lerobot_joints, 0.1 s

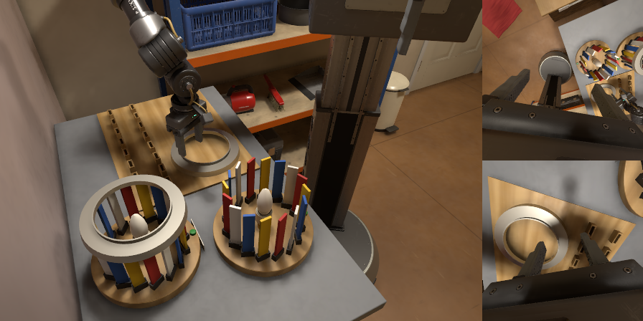R joints 70 81 -118 126 -51 -28 -119, 245 -462 135, -1 0 -100, 90 -43 0, 62. L joints 148 -6 -130 99 -34 50 -160, 457 -1 546, 0 0 -100, 0 -100 0, 110. Torso joints 934. Base. Camera 954 -222 759, -72 -10 -68, -14 99 0
{"right_j1.pos": 70.2, "right_j2.pos": 80.9, "right_j3.pos": -117.7, "right_j4.pos": 125.9, "right_j5.pos": -50.8, "right_j6.pos": -28.1, "right_j7.pos": -119.1, "right_grip.pos": 56, "left_j1.pos": 147.6, "left_j2.pos": -6.0, "left_j3.pos": -129.9, "left_j4.pos": 98.9, "left_j5.pos": -33.5, "left_j6.pos": 50.1, "left_j7.pos": -159.9, "left_grip.pos": 100, "t1.pos": 934.2, "forward.pos": 0.0, "left.pos": 0.0, "turn_left.pos": 0.0}

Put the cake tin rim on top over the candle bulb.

{"right_j1.pos": 62.6, "right_j2.pos": 80.3, "right_j3.pos": -120.3, "right_j4.pos": 119.1, "right_j5.pos": -37.7, "right_j6.pos": -28.6, "right_j7.pos": -136.3, "right_grip.pos": 56, "left_j1.pos": 147.6, "left_j2.pos": -6.0, "left_j3.pos": -130.1, "left_j4.pos": 98.8, "left_j5.pos": -33.5, "left_j6.pos": 50.1, "left_j7.pos": -160.0, "left_grip.pos": 100, "t1.pos": 934.3, "forward.pos": -0.1, "left.pos": 0.0, "turn_left.pos": 0.0}
